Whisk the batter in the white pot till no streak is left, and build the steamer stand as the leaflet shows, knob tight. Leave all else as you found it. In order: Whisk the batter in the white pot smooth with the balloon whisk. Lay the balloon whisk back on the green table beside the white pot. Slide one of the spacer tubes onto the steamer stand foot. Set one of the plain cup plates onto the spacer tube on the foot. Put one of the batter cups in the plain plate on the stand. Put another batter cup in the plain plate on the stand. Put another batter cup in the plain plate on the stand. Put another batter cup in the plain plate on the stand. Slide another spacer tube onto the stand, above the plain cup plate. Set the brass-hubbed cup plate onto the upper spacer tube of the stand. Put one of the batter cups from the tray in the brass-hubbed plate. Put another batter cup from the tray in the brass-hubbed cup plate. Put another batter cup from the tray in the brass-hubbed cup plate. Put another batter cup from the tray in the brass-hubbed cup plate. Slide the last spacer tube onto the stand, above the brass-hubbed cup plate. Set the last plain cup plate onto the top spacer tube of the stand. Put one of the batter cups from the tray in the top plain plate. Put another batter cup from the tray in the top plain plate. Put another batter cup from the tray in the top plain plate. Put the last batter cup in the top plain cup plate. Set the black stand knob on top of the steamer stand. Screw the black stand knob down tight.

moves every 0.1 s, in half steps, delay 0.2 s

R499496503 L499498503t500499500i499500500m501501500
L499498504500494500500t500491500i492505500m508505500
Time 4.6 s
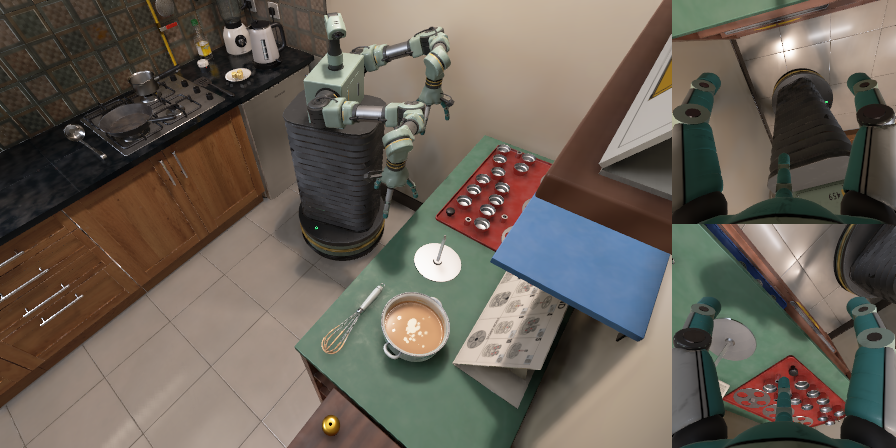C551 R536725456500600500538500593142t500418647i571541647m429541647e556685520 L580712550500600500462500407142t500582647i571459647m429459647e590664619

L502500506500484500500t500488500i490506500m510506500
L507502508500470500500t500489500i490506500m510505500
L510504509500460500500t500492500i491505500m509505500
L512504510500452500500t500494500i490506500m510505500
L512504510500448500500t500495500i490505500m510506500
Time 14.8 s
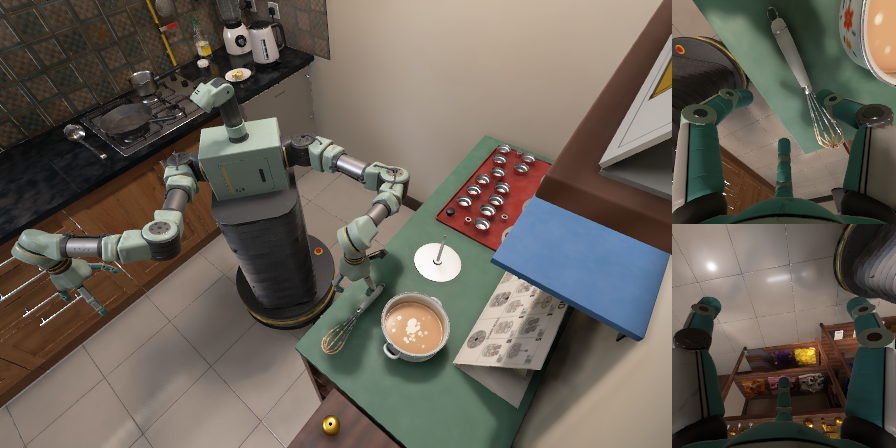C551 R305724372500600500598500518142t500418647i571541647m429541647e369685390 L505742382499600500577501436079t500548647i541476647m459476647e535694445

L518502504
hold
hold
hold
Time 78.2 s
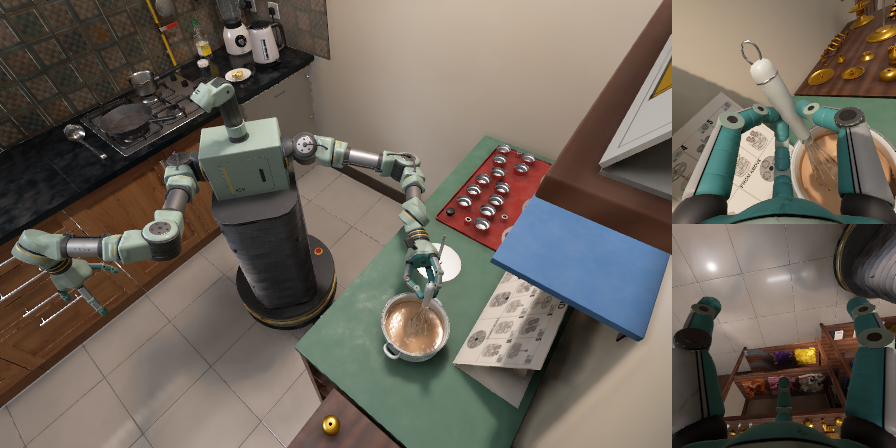C551 R305724372500600500598500518142t500418647i571541647m429541647e369685390 L548710359503512401400500497014t500523646i509492643m492492642e550712489

L459498398500504500500
L526496401500488500500
L578496433499478498500
L604494498499474498500
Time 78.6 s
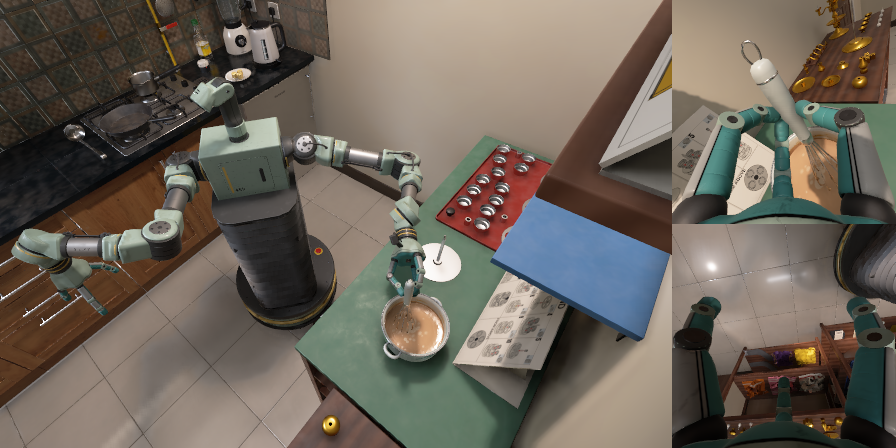C551 R305725372500600500598500518142t500418647i571541647m429541647e369685390 L537710352495512401400500505014t500523646i509492643m492492642e548715478

L602496559499478498500
L564496606500488500500
L515496629500500500500
L451496618500514500500
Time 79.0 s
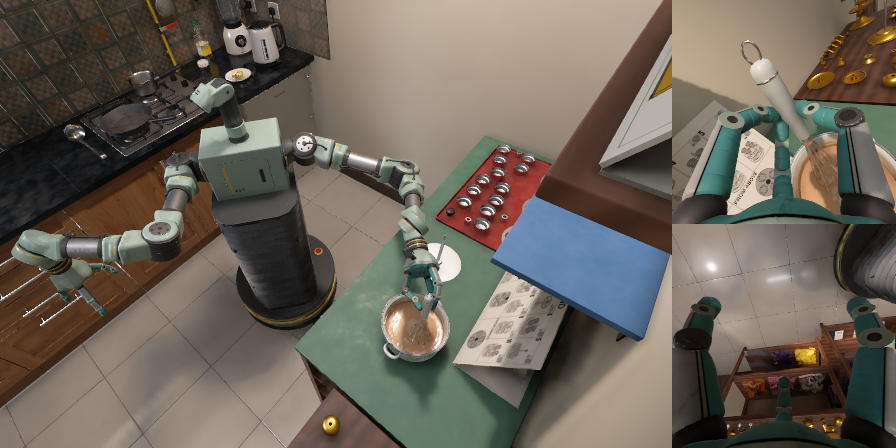C551 R305724372500600500598500518142t500418647i571541647m429541647e369684390 L551710350507512401400500493014t500523646i508492643m492492642e549714481

L405496590500524500500
L375496537500530500500
L372498483500530500500
L401498427e488530409
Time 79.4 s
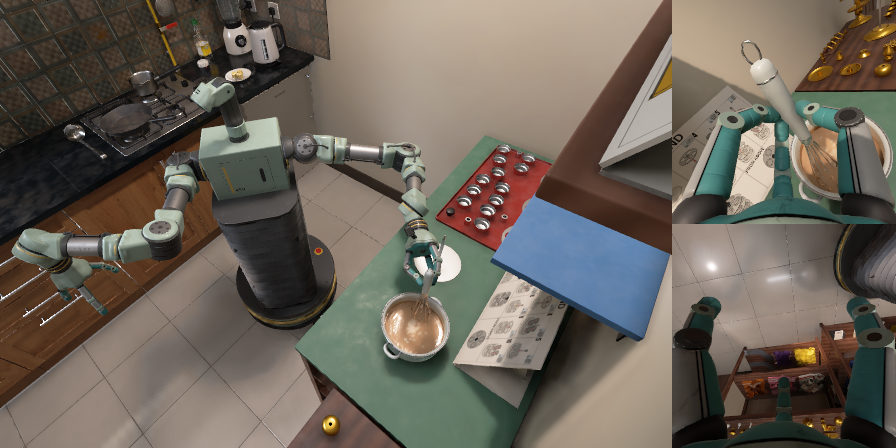C551 R305724372500600500598500518142t500418647i571541647m429541647e369685390 L546710367501512401400500499014t500523646i509492643m492492642e551709496

L436496394e480540380
L466494406e481526394
L480494439
hold
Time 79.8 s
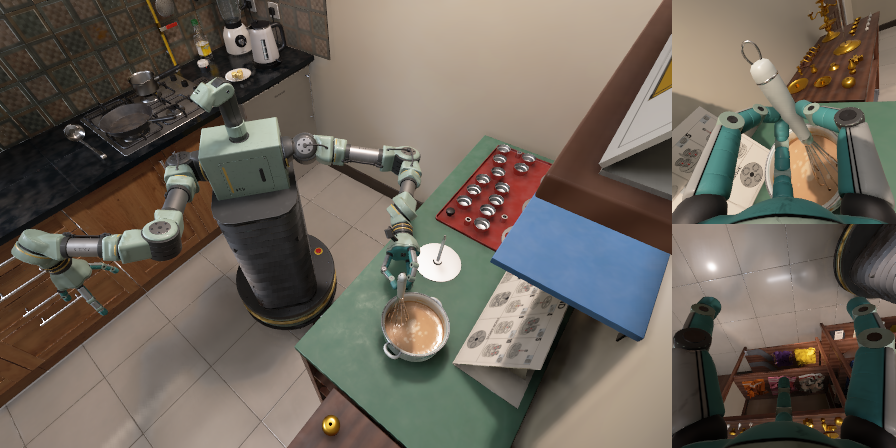C551 R305724372500600500598500518142t500418647i571541647m429541647e369685390 L532710357491512401400500509014t500523646i509492643m492492642e549714483

hold
hold
hold
hold
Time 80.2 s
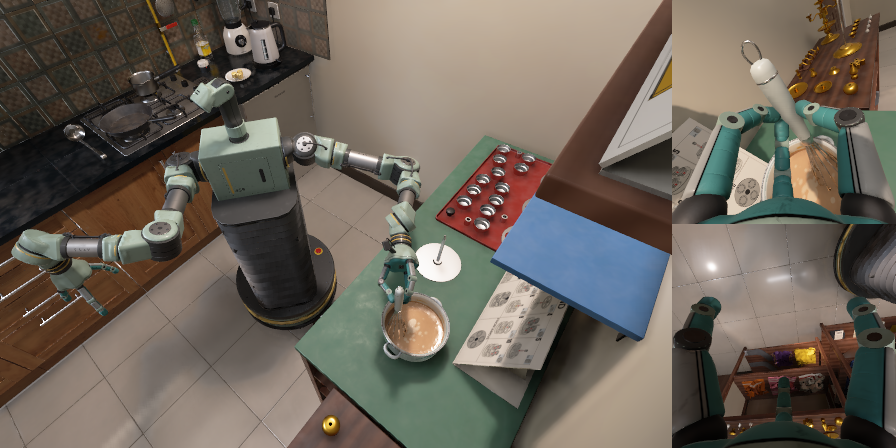C551 R305724372500600500598500518142t500418647i571541647m429541647e369685390 L530710352490512401400500510014t500523646i509492643m492492642e548715479

hold
hold
hold
hold
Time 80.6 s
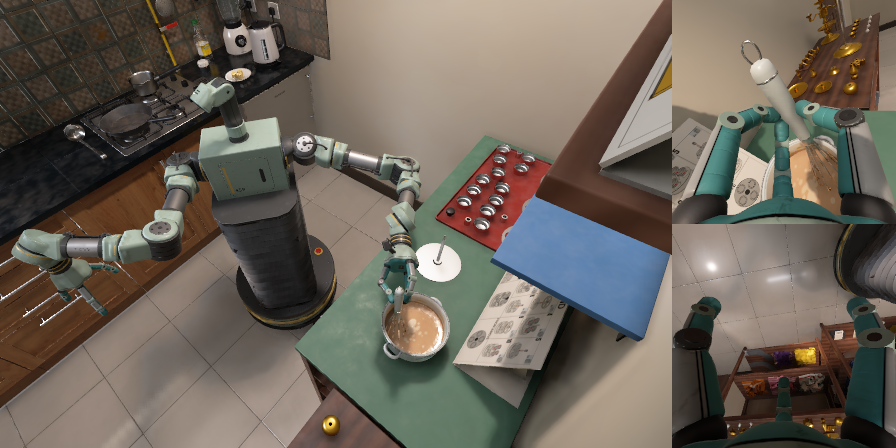C551 R305724372500600500598500518142t500418647i571541647m429541647e369685390 L530710352490512401400500510014t500523646i509492643m492492642e548715479

L499496503
hold
hold
hold
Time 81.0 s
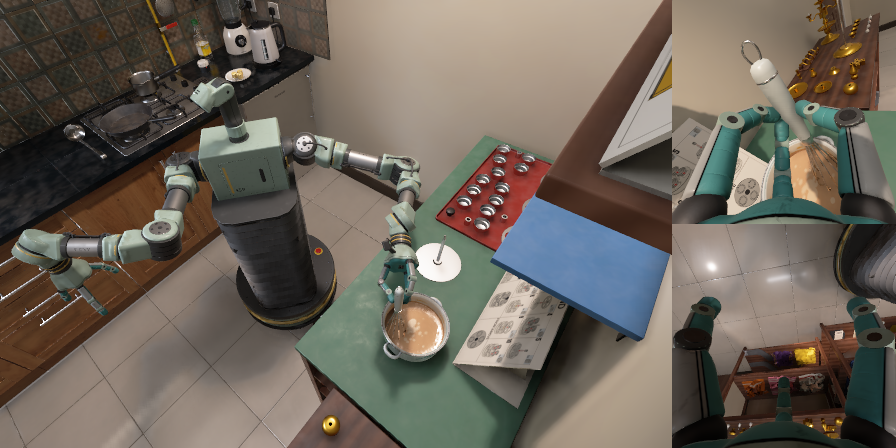C551 R305724372500600500598500518142t500418647i571541647m429541647e369685390 L530710352490512401400500510014t500523646i508492643m492492642e548715479

hold
hold
L511498460500494500500
L530498423502486499500
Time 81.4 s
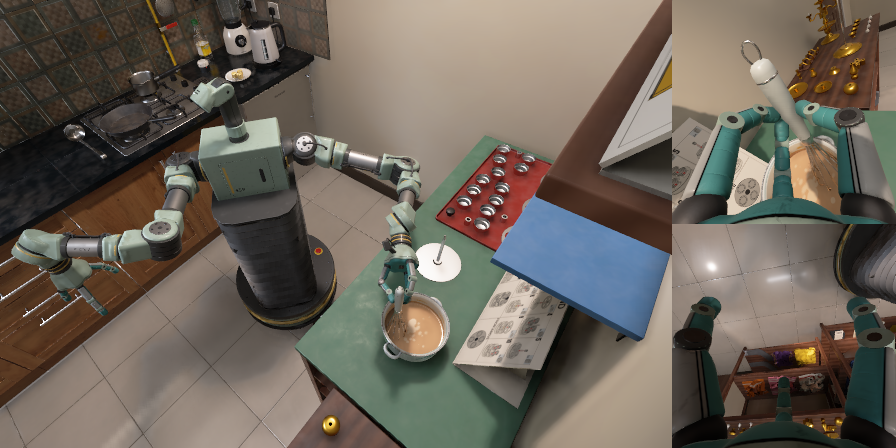C551 R305724372500600500598500518142t500418647i571541647m429541647e369685390 L530710352490512401400500510014t500523646i508492643m492492642e548714479

L565498410502476499500
L597496428500470500500
L620496480500468500500
L628494530500470500500
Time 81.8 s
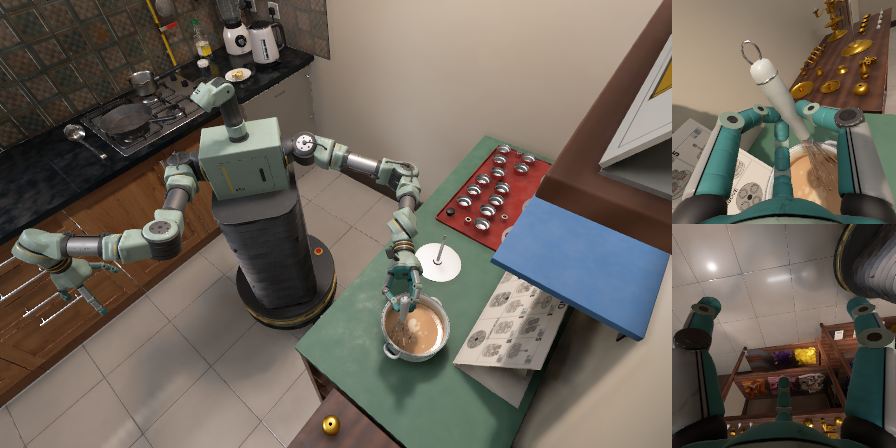C551 R305724372500600500598500518142t500418647i571541647m429541647e369685390 L536711342497512401400500503014t500523646i508492643m492492642e545716469

L610494581500478500500
L583494617
L535496636500498500500
L487496641500508500500
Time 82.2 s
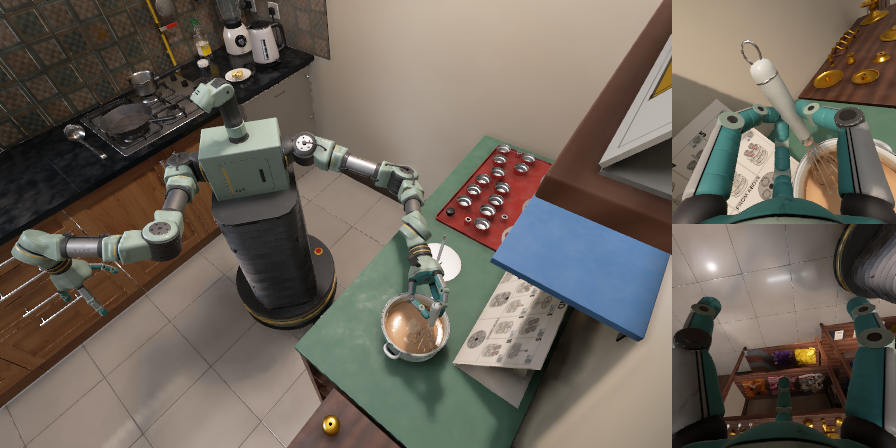C551 R305724372500600500598500518142t500418647i571541647m429541647e369684390 L555711346511513401401500489014t500523646i508492643m492492642e547715476

L434496624500518500500
L394496596500526500500
L367496549500532500500
L358498503500534500500
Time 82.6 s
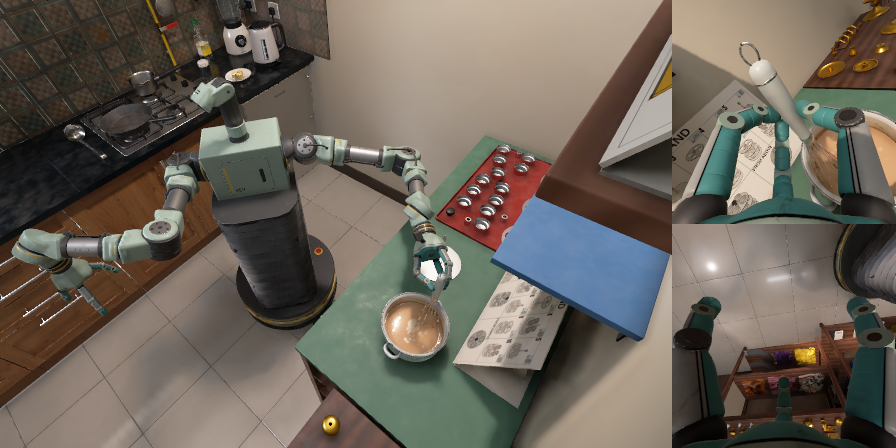C551 R305724372500600500598500518142t500418647i571541647m429541647e369685390 L554710365508512401400500492014t500523646i508492643m491492643e551709495

L371498451500530500500e493528434
L395498411500522500500e486538390
L433496380500512500500e475542362
L474496365500500500500e467536350
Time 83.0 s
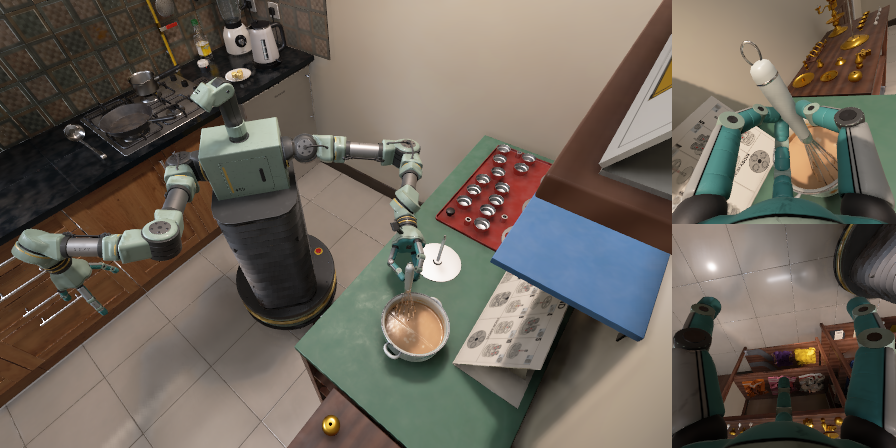C551 R305724372500600500598500518142t500418647i571541647m429541647e369685389 L535710365492512401400500508014t500523646i509492643m492492643e550711491

L526494371500486500500
L570496389500476500500
L606496429500468500500
L628496472500466500500
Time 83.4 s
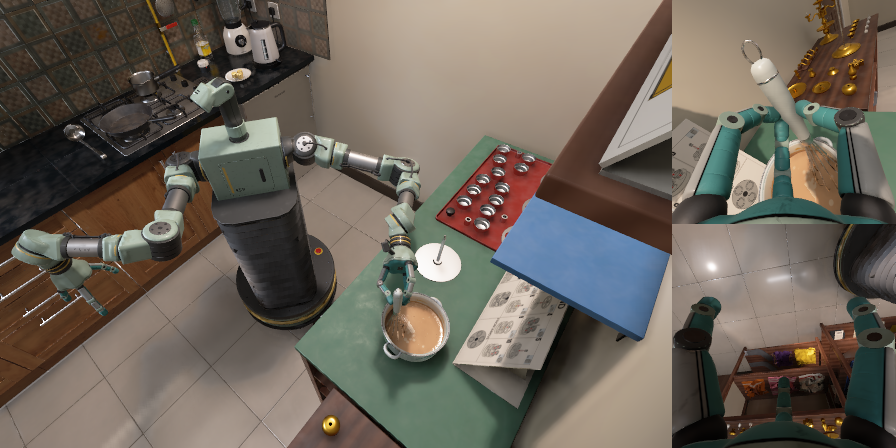C551 R305725372500600500598500518142t500418647i571541647m429541647e369685390 L531710346492512401400499508014t500523646i509492643m492492642e546716472

L631496527499468498500
L620494573499474498500
L588496613
L546496637500496500500
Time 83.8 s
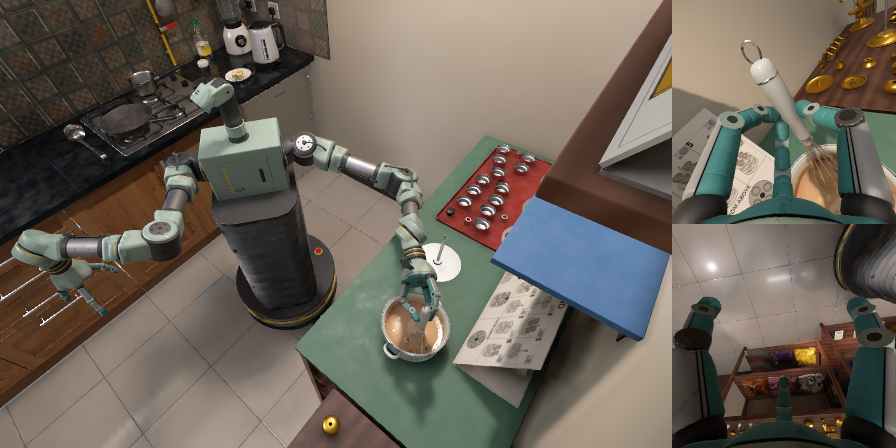C551 R305724372500600500598500518142t500418647i571541647m429541647e369685390 L549710341508512401400500492014t500523646i509492643m492492642e546716471

L491496639500508500500
L443496629500518500500
L399496596500526500500
L373496559502532499500
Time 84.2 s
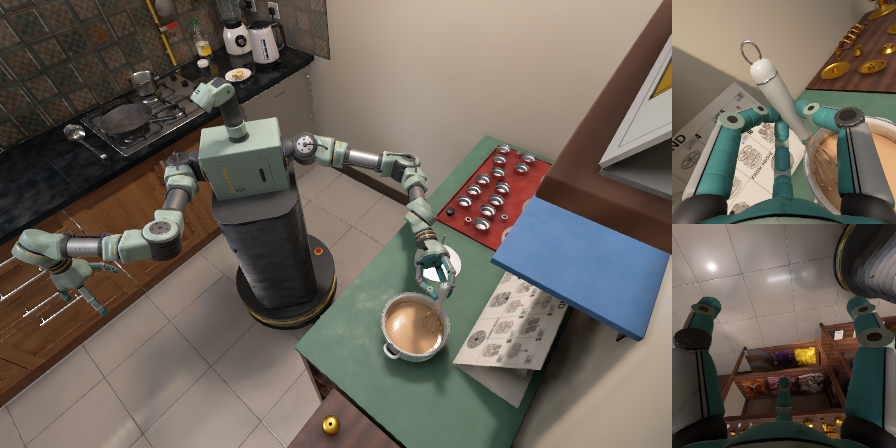C551 R305724372500600500598500518142t500418647i571541647m429541647e369685390 L557710360511512401401500489014t500523646i508492643m492492643e550711491

L360498508502532499500
L367498461500530500500e494526443
L393500416500522500500e486544397
L425498382e476544364
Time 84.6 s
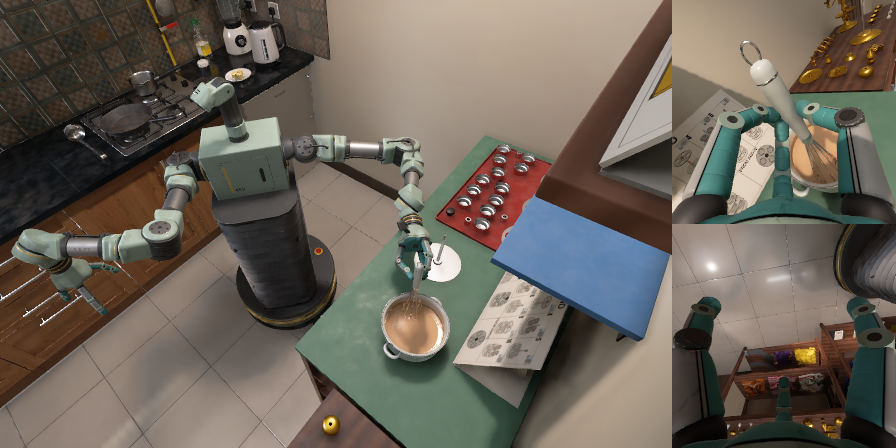C551 R305724372500600500598500518142t500418647i571541647m429541647e369685390 L540710368496512401400500504014t500523646i509492643m492492643e551709495

L475496367500500500500
L517494366500488500500
L566494389500476500500
L601494421500470500500
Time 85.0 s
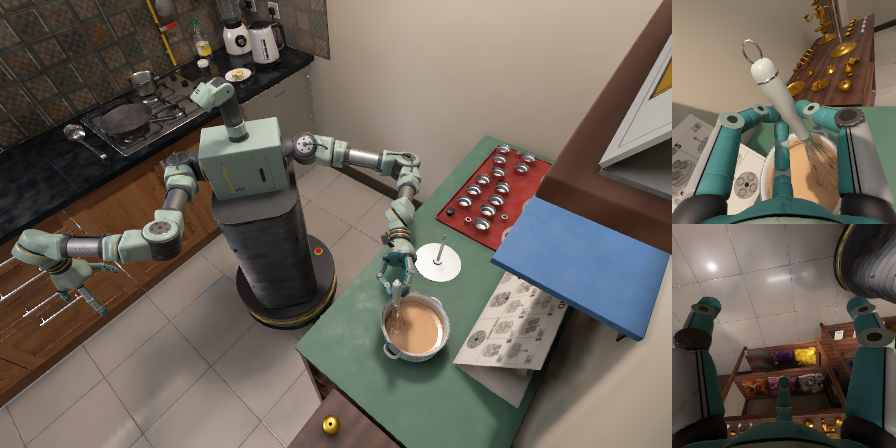C551 R305724372500600500598500518142t500418647i571541647m429541647e369685389 L530711352490512401401500510014t500523646i509492643m492492642e547716476

L626496471500466500500
L634496517500468500500
L619496569500474500500
L594496606
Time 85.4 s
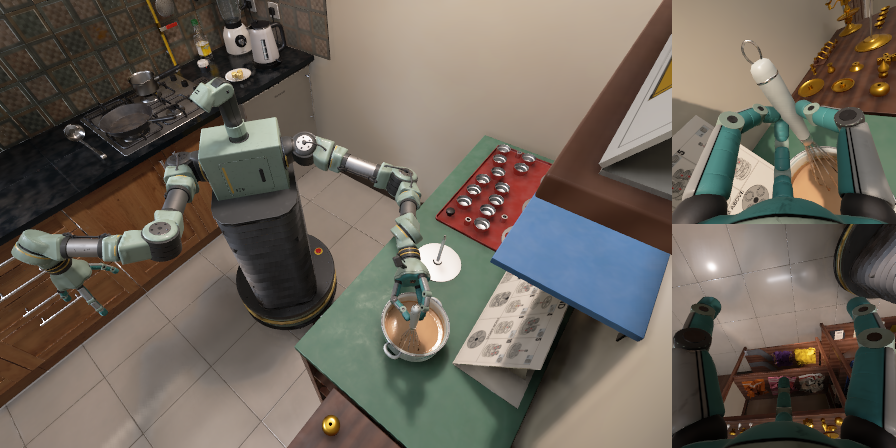C551 R305725372500600500598500518142t500418647i571541647m429541647e369685390 L544710340504512401400500496014t500523646i509492643m492492642e545717468

L549496633500494500500
L501496642499506498500
L447496630499516498500
L405496603499524498500
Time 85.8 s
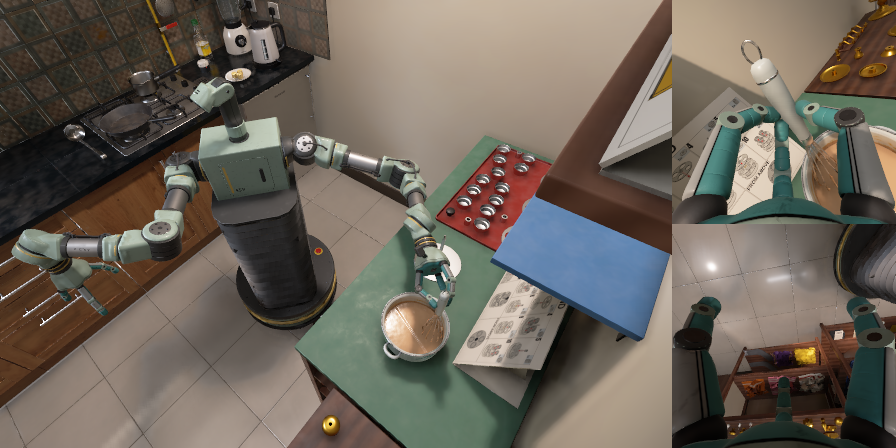C551 R305724372500600500598500518142t500418647i571541647m429541647e369684390 L558710354512512402401499488014t500523646i509492643m492492642e549714485

L377496549500530500500
L372498498502530499500
L400498477502524499500
L437498478
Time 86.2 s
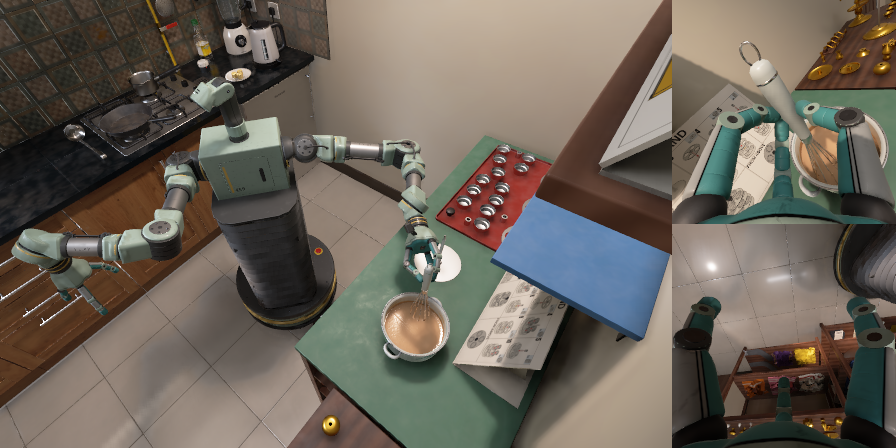C551 R305724372500600500598500518142t500418647i571541647m429541647e369685390 L546710368501512401400500499014t500523646i509492643m492492643e551709496

hold
hold
hold
hold
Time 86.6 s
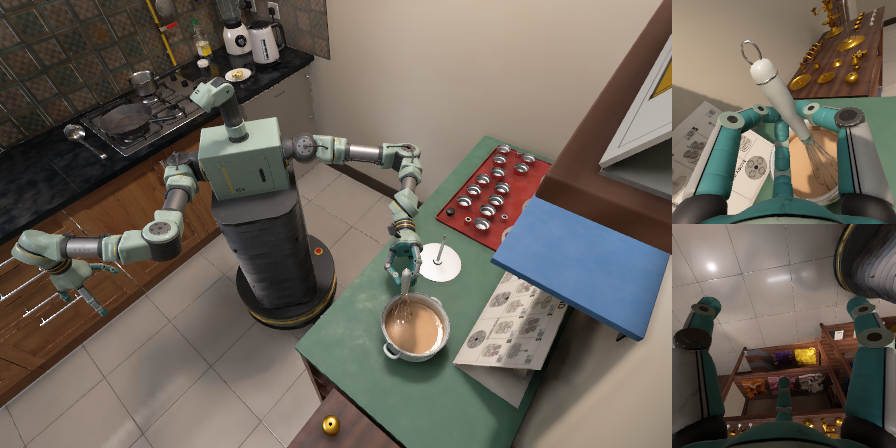C551 R305725372500600500598500518142t500418647i571541647m429541647e369685390 L536710365493513401400501507014t500523646i509492643m492492643e551711493

hold
hold
L500494500
L507484491499496503500
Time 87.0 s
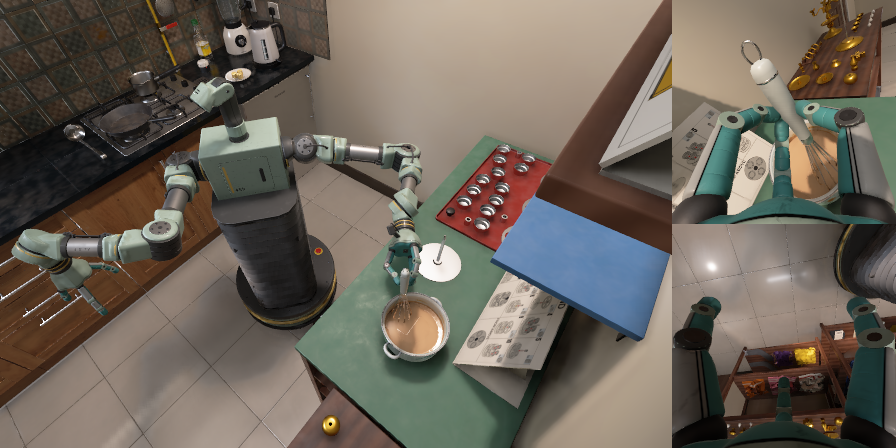C551 R305724372500600500598500518142t500418647i571541647m429541647e369685390 L536710365493513401400501507014t500523646i509492643m492492643e551711493

L515470477499494503500e498500471
L525452463499490503500e496498455
L529436456498490501500
L527416458500490500500
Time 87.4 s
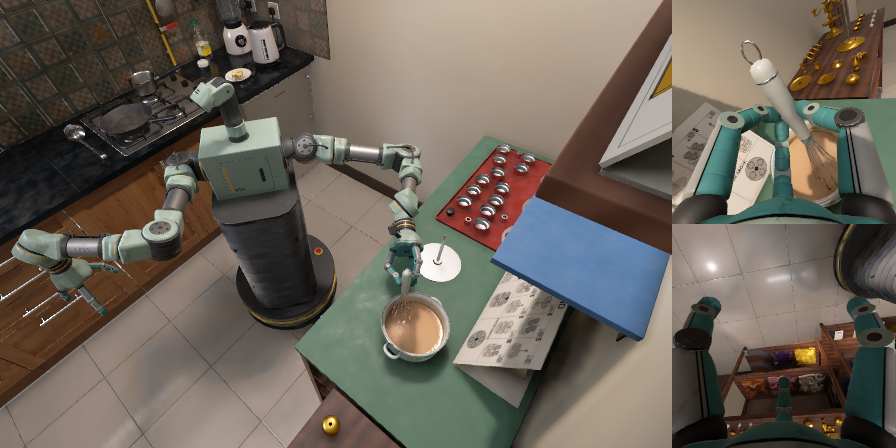C551 R305724372500600500598500518142t500418647i571541647m429541647e369685390 L537709363494512401400499505014t500523646i509492643m492492643e550711490

L522402467
L515392477501496502500
L510394486501498504500
L505420492
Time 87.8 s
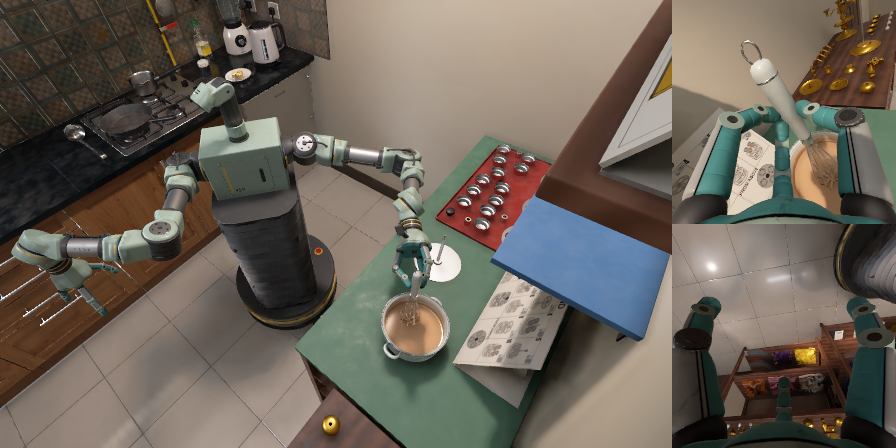C551 R305724372500600500598500518142t500418647i571541647m429541647e369685390 L542697356499512401400499501014t500523646i509492643m492492643e550708482

hold
hold
L499490503
hold
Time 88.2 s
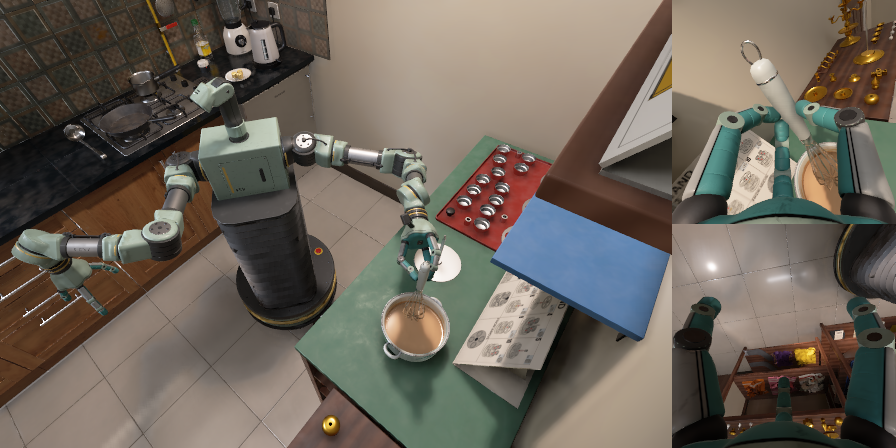C551 R305724372500600500598500518142t500418647i571541647m429541647e369685390 L543686355499513401400498500014t500523646i509492643m492492643e549705478

hold
hold
hold
hold
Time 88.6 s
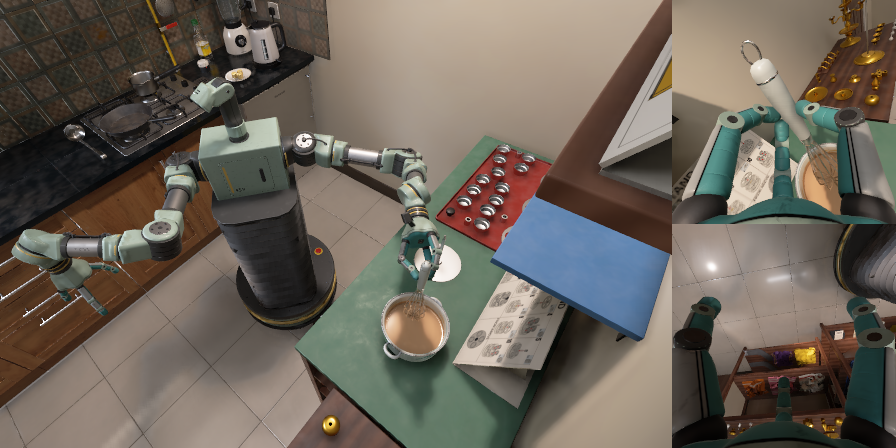C551 R305724372500600500598500518142t500418647i571541647m429541647e369685390 L543686355499513401400497500014t500523646i509492643m492492643e549705478

hold
L496496501501498504500
L497498503504496516500
L498502505508492529500
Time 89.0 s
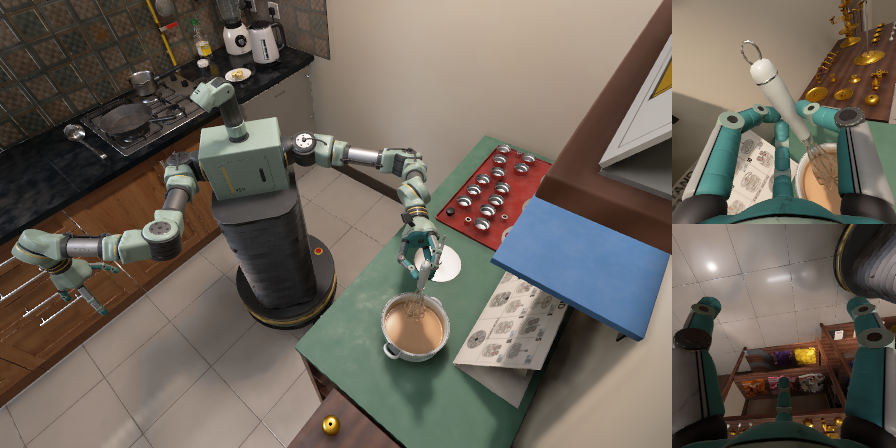C551 R305724372500600500598500518142t500418647i571541647m429541647e369685390 L543686355499513401400498500014t500523646i509492643m492492643e549705478

L496506508512490540500
L495512510517488547500
L493514511518488549500
L494518513518488549500
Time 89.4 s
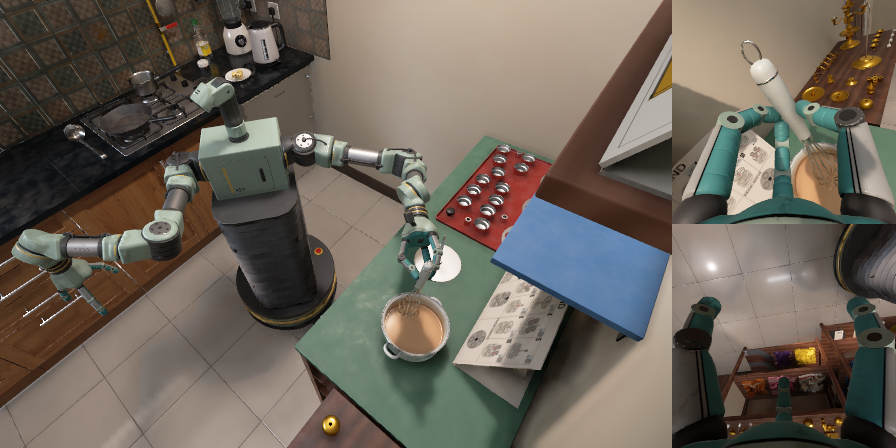C551 R305724372500600500598500518142t500418647i571541647m429541647e369685390 L543687355501517401401484496014t500523646i509492643m492492643e549705478

L492520514518486549500
L493522515518486549500
L489526517520484548500
L489528517522484547500
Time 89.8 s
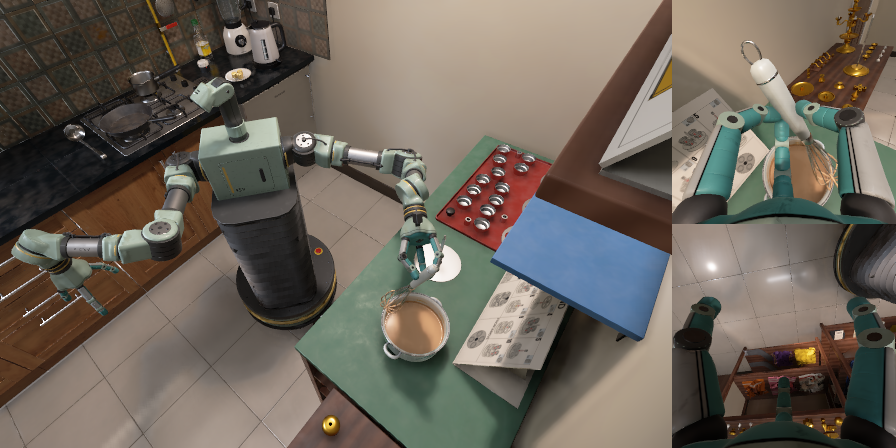C551 R305724372500600500598500518142t500418647i571541647m429541647e369685390 L543690357502527404409460487014t500523646i509492643m492492643e549705477

L487530517522482547500
L486532520523482547500
L484534521523480545500
L485538523525480544500
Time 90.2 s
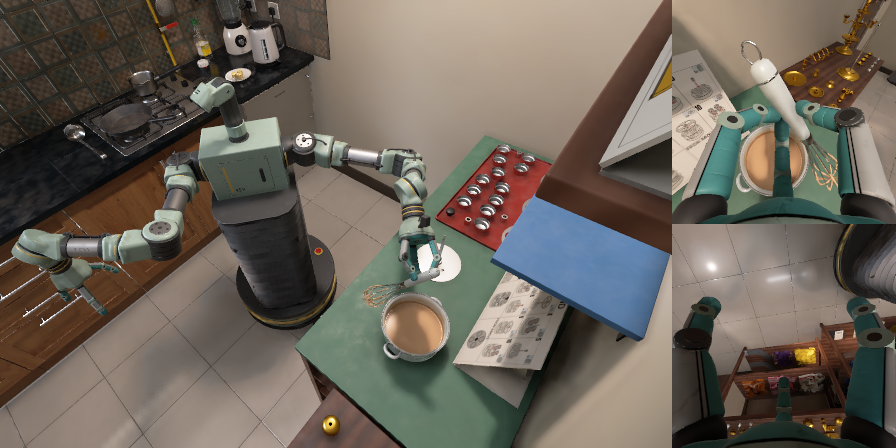C551 R305724372500600500598500518142t500418647i571541647m429541647e369685390 L541695359502537407423441475014t500523646i509492643m492492643e549704476

L483540523524478542500
L483542523526478542500
L479542525526476542500
L477544525528476541500
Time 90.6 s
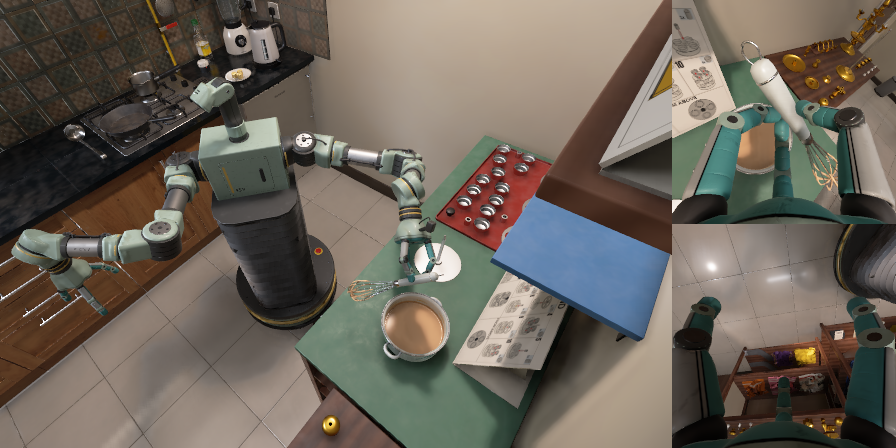C551 R305724372500600500598500518142t500418647i571541647m429541647e369685390 L539702362501549413441430460014t500523646i509492643m492492643e549704476

L475544526527474539500
L476546528527474539500
L476548528528472537500
L474548529528472537500
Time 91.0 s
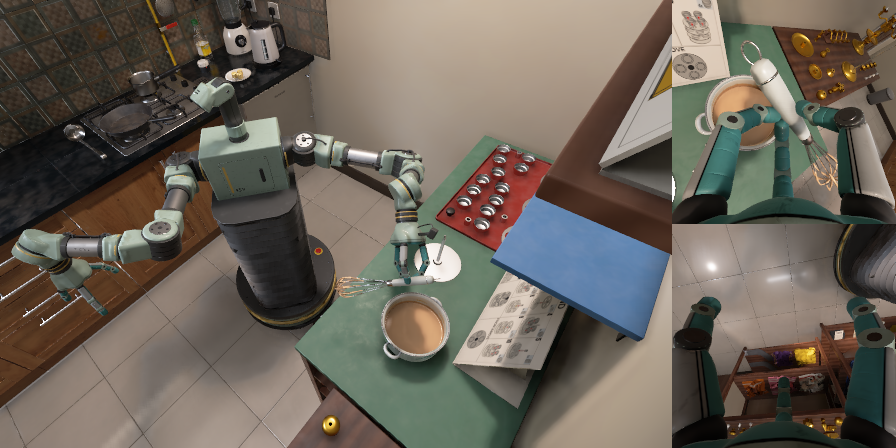C551 R305724372500600500598500518142t500418647i571541647m429541647e369685390 L536709366500561420463426444014t500523646i509492643m492492643e548704475

L472548529530470536500
L470548530529470534500
L469550531529468534500
L469550531531468531500
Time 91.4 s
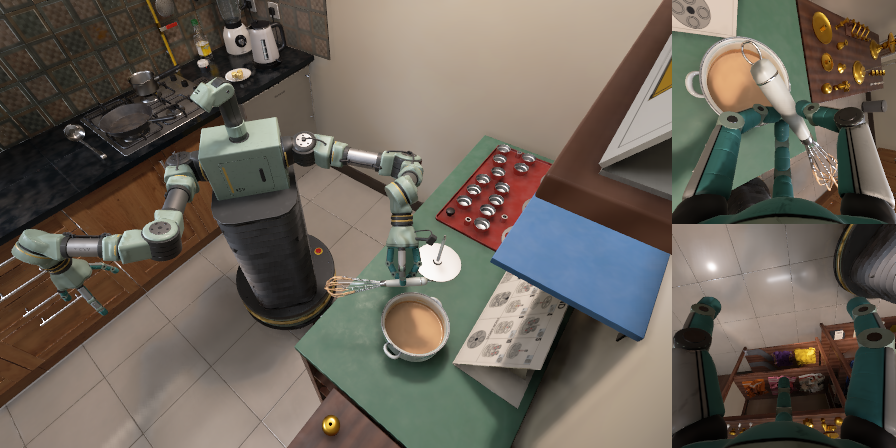C551 R305724372500600500598500518142t500418647i571541647m429541647e369685390 L533717370499571430486431429014t500523646i509492643m492492643e548705473

L467550531531468531500
L467550531532468531500
L464550530532468529500
L464550530532466529500
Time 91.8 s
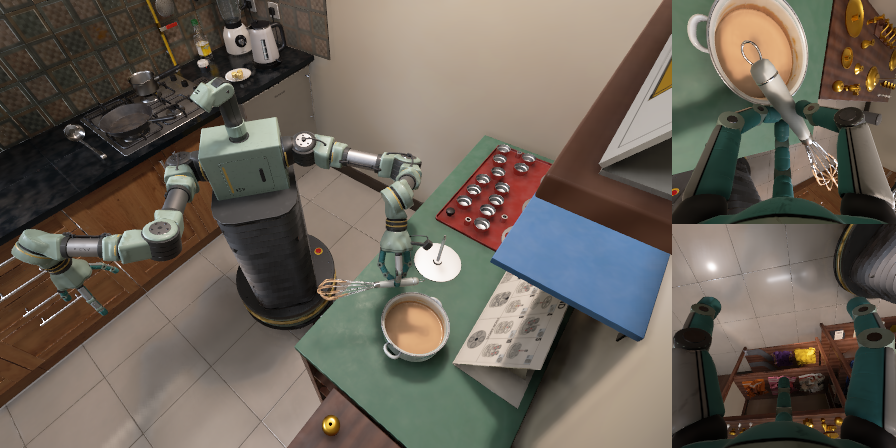C551 R305724372500600500598500518142t500418647i571541647m429541647e369685390 L529725375497581442509442419014t500523646i509492643m492492643e547706471

L463550528531464527500
L463552526531464527500
L461554523532464524500
L463556520532462523500
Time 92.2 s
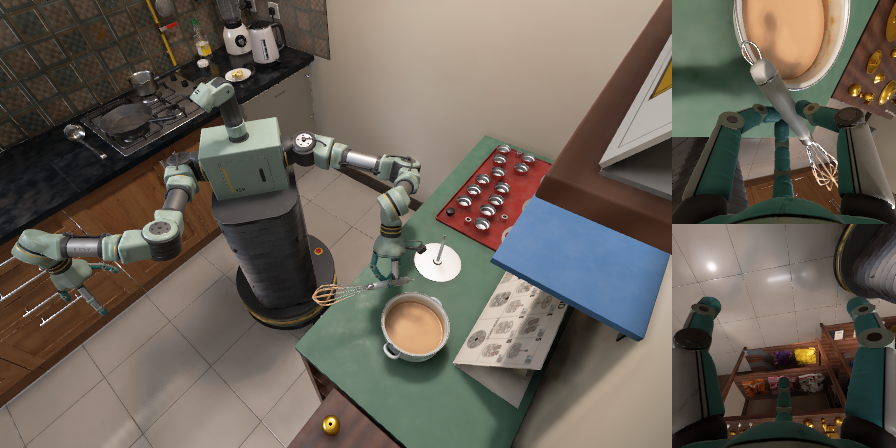C551 R305724372500600500598500518142t500418647i571541647m429541647e369685390 L523733379493589455532459415014t500523646i509492643m492492643e546707469

L463558516531462521500
L462560512531460521500
L463564505530458519500
L466566500530458517500
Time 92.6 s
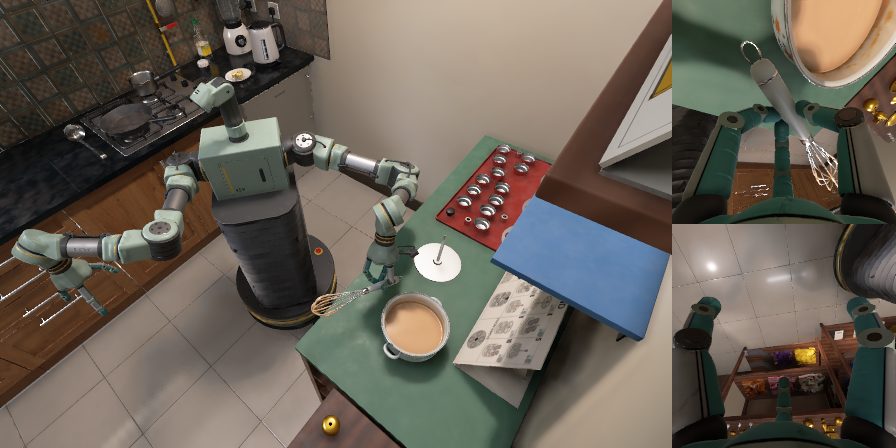C551 R305724372500600500598500518142t500418647i571541647m429541647e369685390 L518742382490594468552477417014t500523646i509492643m492492643e544710464

L468572495526458514500
L469574492523462511500
L476570494515472507500
L486562497510482503500
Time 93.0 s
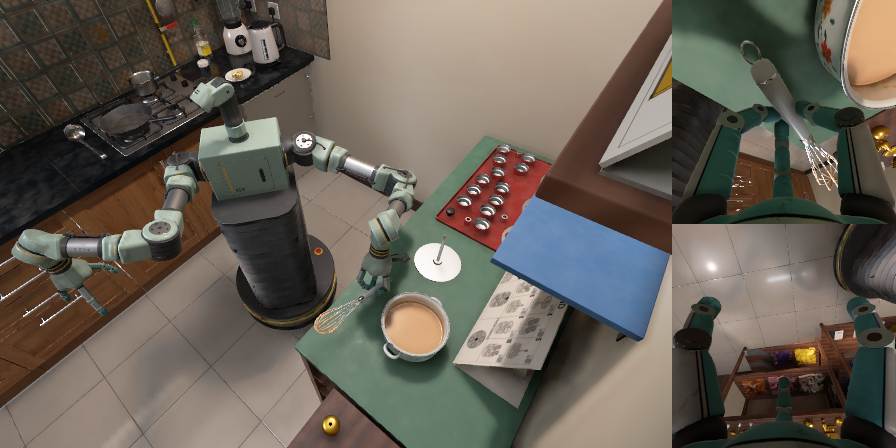C551 R305724372500600500598500518142t500418647i571541647m429541647e369685390 L513753382487597480570495429014t500523646i509492643m492492643e541715459

L491550499
L496538501
L498524501
hold
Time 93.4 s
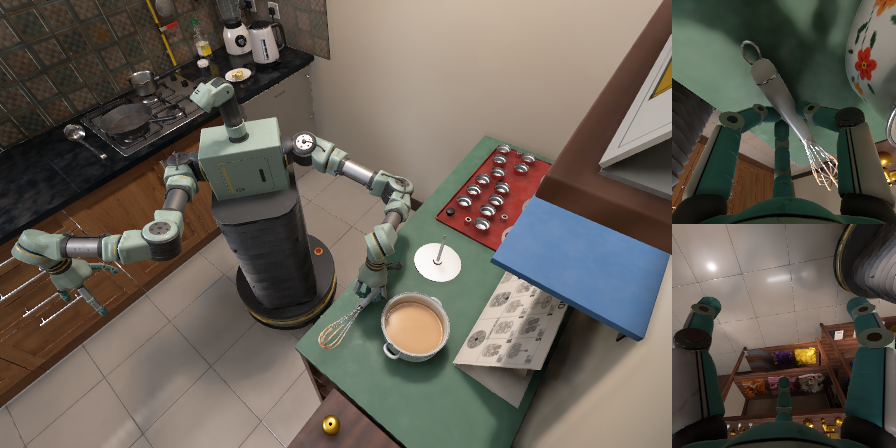C551 R305724372500600500598500518142t500418647i571541647m429541647e369685390 L511763382487598484577500436014t500523646i509492643m492492643e539719457

hold
hold
hold
hold
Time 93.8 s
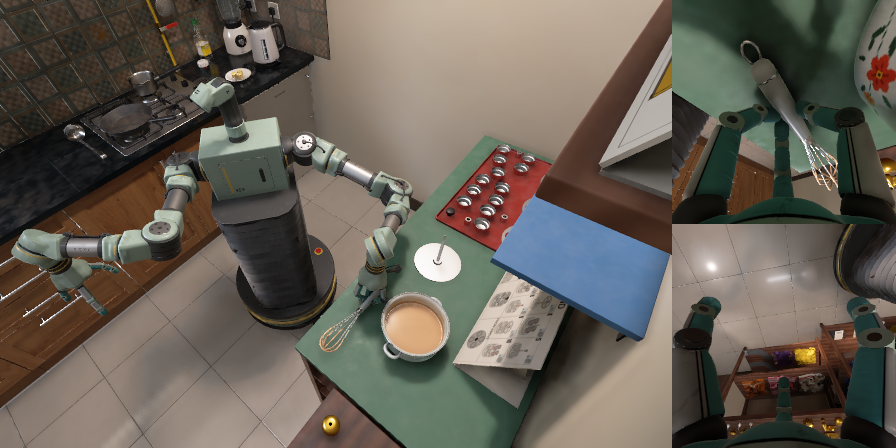C551 R305724372500600500598500518142t500418647i571541647m429541647e369685390 L511765382487598484577500436014t500523646i509492643m492492643e539720458

Le503484497
Le508466499
L499496503e511454500
Le510448498
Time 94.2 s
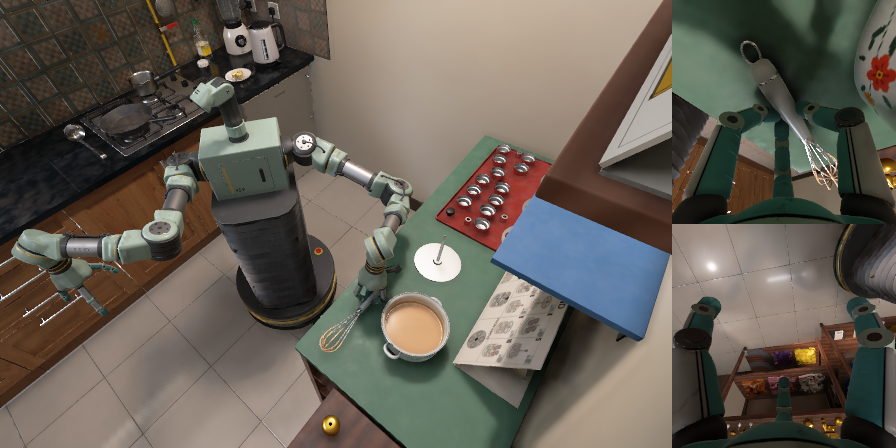C551 R305724372500600500598500518142t500418647i571541647m429541647e369685390 L511765382487598484577500436014t500523646i509492643m492492643e540719458

Le508450499
Le508446497
Le505448496
Le502450493
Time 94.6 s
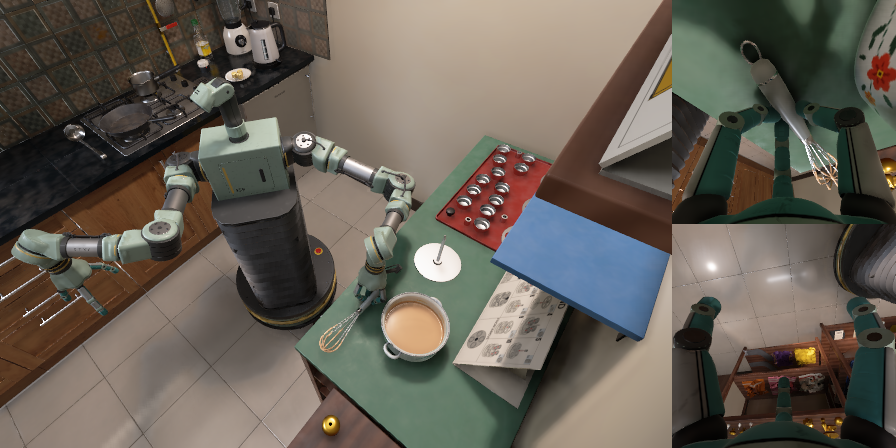C551 R305724372500600500598500518142t500418647i571541647m429541647e369685390 L511765382487598484577500436014t500523646i509492643m492492643e541711458

Le502446495
Le498450490
Le499448492
Re497502499 Le497456492
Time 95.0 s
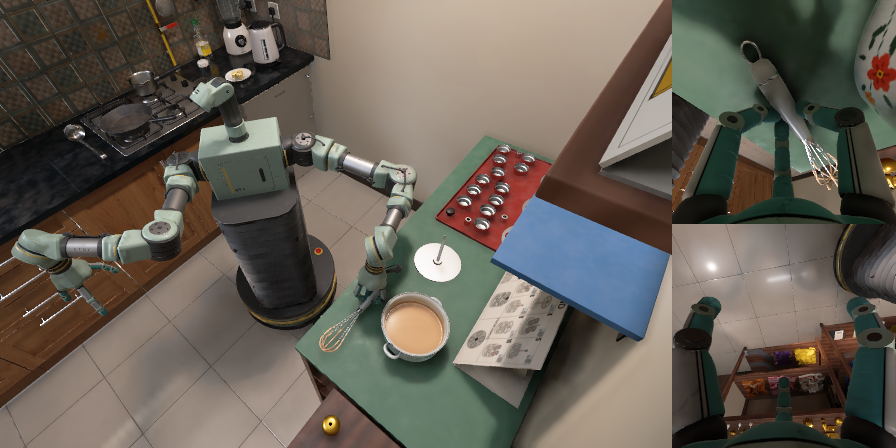C551 R305724372500600500598500518142t500418647i571541647m429541647e369685390 L511765382487598484577500436014t500523646i509492643m492492643e542703458

hold
hold
hold
hold
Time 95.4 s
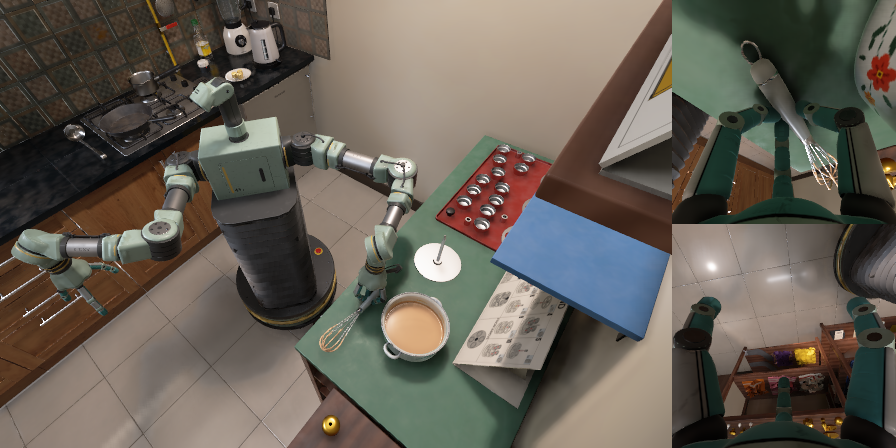C551 R305725372500600500598500518142t500418647i571541647m429541647e369685390 L511765382487598484577500436014t500523646i509492643m492492643e542697457

hold
Li501513497m502515495
Lt500488495i499504499m502505498
Lt500501500i501500500m499500500
